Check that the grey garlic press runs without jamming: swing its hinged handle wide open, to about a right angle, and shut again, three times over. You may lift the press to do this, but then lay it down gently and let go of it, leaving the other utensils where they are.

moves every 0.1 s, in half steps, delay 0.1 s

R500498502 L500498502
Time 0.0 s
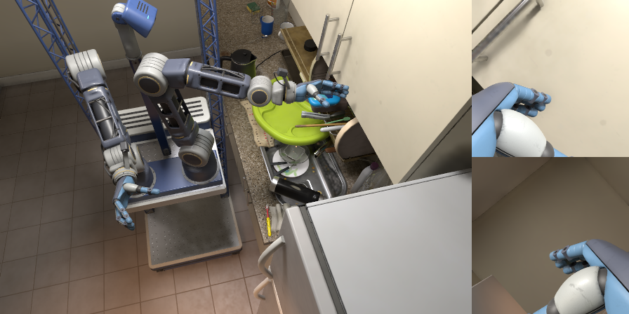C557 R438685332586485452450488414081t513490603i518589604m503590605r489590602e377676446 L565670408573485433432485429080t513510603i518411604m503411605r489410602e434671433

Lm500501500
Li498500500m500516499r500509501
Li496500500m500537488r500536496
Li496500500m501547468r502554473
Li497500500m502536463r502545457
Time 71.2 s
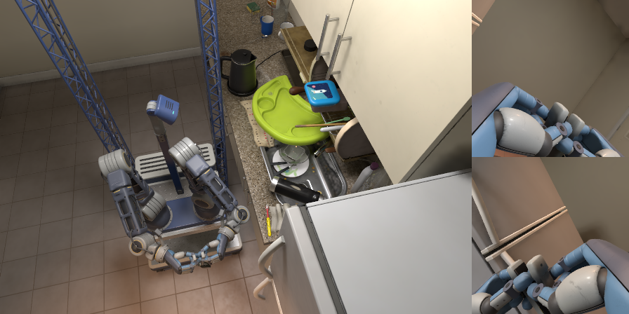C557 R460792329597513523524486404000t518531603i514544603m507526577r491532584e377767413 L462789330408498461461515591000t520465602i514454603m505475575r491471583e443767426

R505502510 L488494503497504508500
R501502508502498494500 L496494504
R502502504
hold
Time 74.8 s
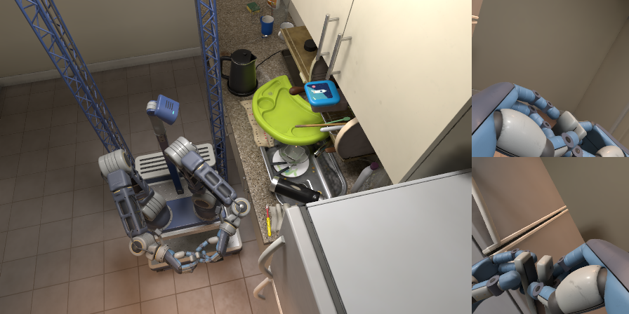C557 R460792330597511524525486404000t519532602i515544603m504528582r491537593e378767413 L463786331410524465465508593010t520477603i517440604m505469589r491462594e439767427

Rm501503507r501496498 L496492500509500489500r500509492
Rm501505508r501493496 Lt500501500i500501500r501510491
R500498502m501506509r501491494 L500498502500500498500t499502501i501501501r501503497
Rm500509510r501497498 Lt498503501r500499501
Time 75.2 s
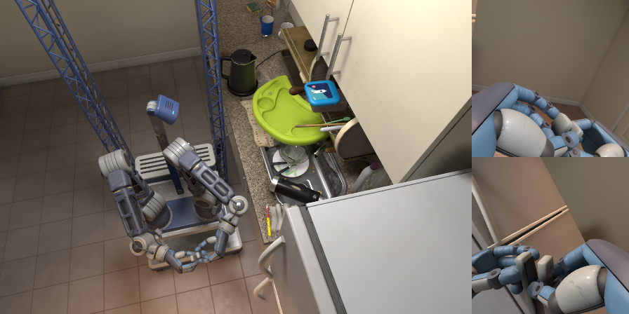C557 R461792330597511524525486404000t519532602i515544603m505528581r492532590e378767413 L463785331412532467466505594010t520478603i517441604m505469589r492471586e437768427

Rm498511511r500502501 Li500501501r500497503
Rm497511512r499504503 Lt499490501i500508501
Lt500482499i500511499
Lt501483498i501513498
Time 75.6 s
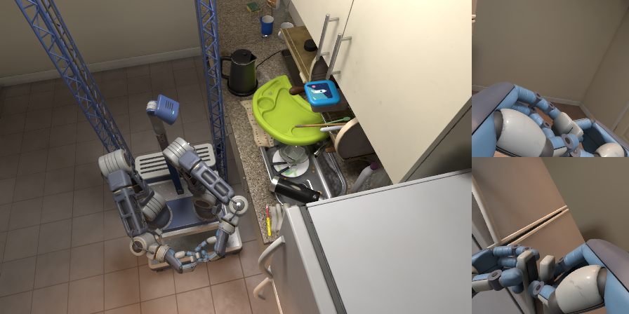C557 R461792330597511524525486404000t519533602i515545604m506529582r492532590e378767413 L463785331412533467466505594007t518476605i518444606m505469589r492468589e437768427

Lt500480495i500516495
Rm500501505r500501500 Lt499475492i499517494
hold
hold
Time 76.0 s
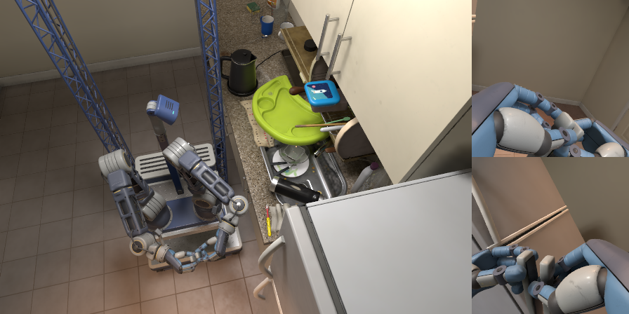C557 R460792330597511524525486404000t519532602i515544604m505529583r491533591e378767413 L463785331412533467466505594003t518472606i519445606m505469589r492468589e437768427

Rm499502506 Li499518493
Rm499503507 L500498502
Rm499504507
hold
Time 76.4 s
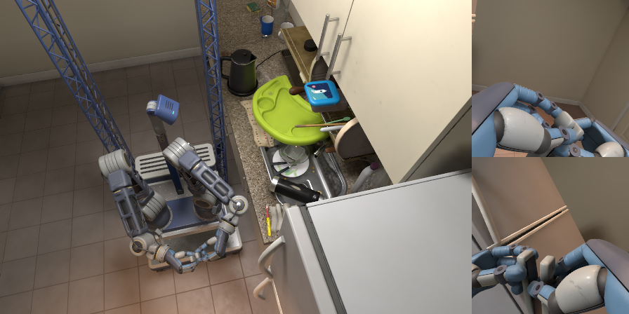C557 R461792330597511524525486404000t520532602i515544604m505529583r491534591e378767413 L463785331412533467467505594003t519472606i521444606m505469589r492468589e437768427

hold
Rt499501499i501493496m500503506
Rt498485500i498508500m500503507
Rt499485499m501504507
Rt499489498i498508499m500506508
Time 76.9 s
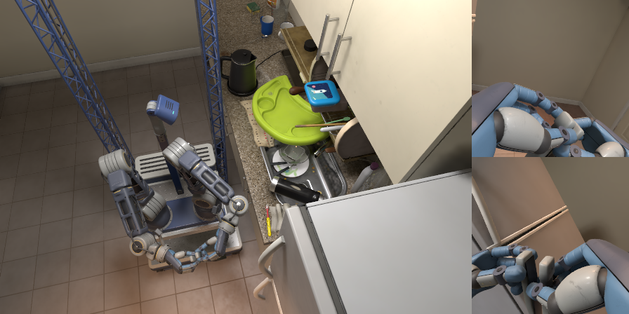C557 R460792330597511523525486404000t520529602i515547604m504529585r491534591e378767413 L463785331412533467467505594003t519472606i521445606m505469589r492468589e437768427

Rt500496500i499508499
Rt500504501i499508498m499503502
Rt500507501i499507499m500500498
Rt501507501i500502501m500496493
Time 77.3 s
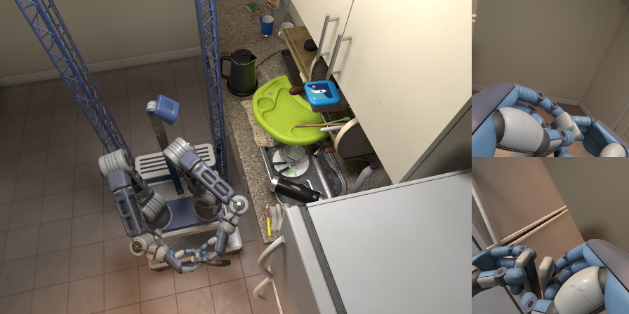C557 R460792330597511524525486404016t519519602i512559603m504534591r491534591e378767413 L463785331412533467466505594002t515471606i522444606m505469589r492468589e437768427

Ri500497501m500493490
Ri500494501m500492489
Rt500501500m500493492
Rm501497499
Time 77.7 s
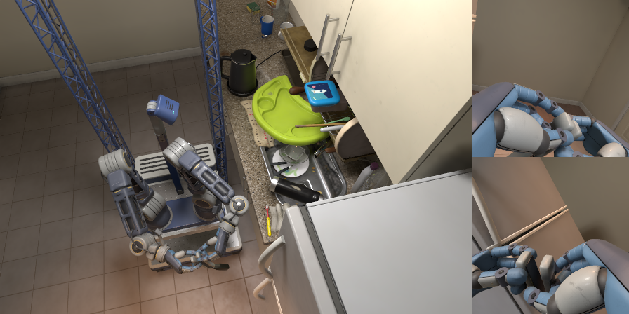C557 R460792330597511524525486404006t519525603i512560604m504528581r491534591e378767413 L463785331412533467466505594002t514471606i522444606m505469589r492468589e437768427

Rt494493501i501502501m501504494r500495489
R496498502500500498500t493492502i500503502m500516481r500499468
R492496499500498496500i500503501m500516480r500500470
R488494495500498494500i500501500m500508492r500505478 L500498502498500506500
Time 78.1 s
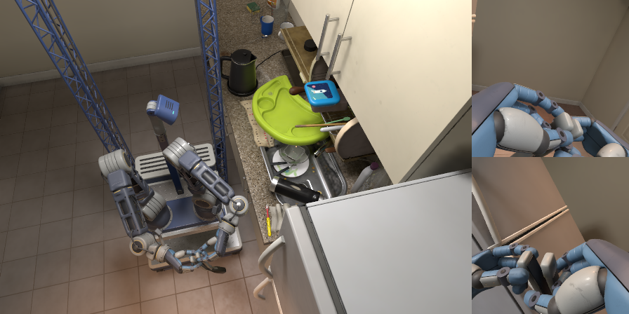C557 R460792330597510524525486404012t515521604i513560605m505530569r491529577e378767413 L463785331412533467466505594001t514470606i522444606m505469589r492468589e437768427

R486494495501498492500r501503492 L500500502497502512500
R484492495501498490500i500499500m500497504 L500502502497504520500
R482492495501498490500 L500502502496504526500
R482492495501498490500 L500502502496506528500
